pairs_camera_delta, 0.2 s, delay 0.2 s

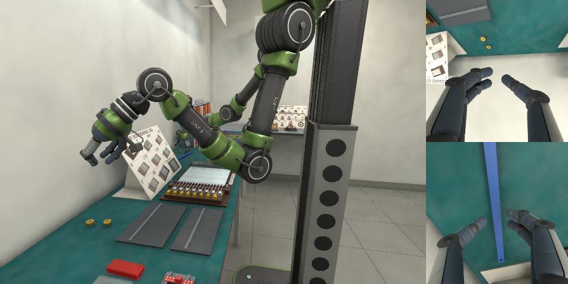R -215 67 1562, 0 97 24, 91 9 -40, 34, tips 0 -26 145, 12 24 147, -12 25 147. L -283 42 557, -52 68 52, -48 27 -83, 15, tips 0 17 145, 12 -16 146, -12 -16 146. Base. Camera 481, 0 -97 -24

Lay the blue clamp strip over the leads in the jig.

R: position x=-6 y=+31 z=-8 rotation rx=-0.1 ry=+0.0 rz=+0.1 grip=+1 thumb thumb_x=+0 thumb_y=+0 thumb_z=+0 index index_x=+0 index_y=+0 index_z=+0 middle middle_x=+0 middle_y=+0 middle_z=+0 | L: position x=+0 y=+0 z=+0 grip=+1 thumb thumb_x=+0 thumb_y=+0 thumb_z=+0 index index_x=+0 index_y=+0 index_z=+0 middle middle_x=+0 middle_y=+0 middle_z=+0 | base forward=+0 left=+0 turn_left=+0.0
